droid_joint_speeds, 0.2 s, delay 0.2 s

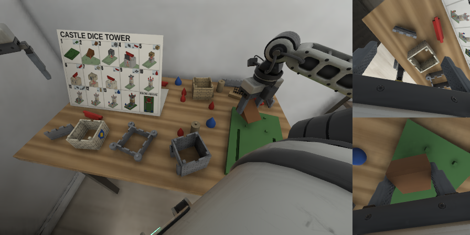R joints 117 114 -112 126 -97 98 29, 243 -455 83, 0 0 -100, -26 -97 0, 58. L joints 108 7 -108 35 113 -96 26, 599 131 220, 0 0 -100, 0 -100 0, 110. Torso joints 353. Base. Head -34 49. Camera 105 -44 424, 55 -37 -75, -56 -83 0

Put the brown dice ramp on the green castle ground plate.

[-0.08, 0.14, 0.07, -0.05, -0.04, -0.02, 0.53, 0.57, 0.00, 0.00, 0.00, 0.01, 0.00, 0.00, 0.00, 0.00, 0.000, 0.000, 0.000, 0.00, 0.00, 0.00]
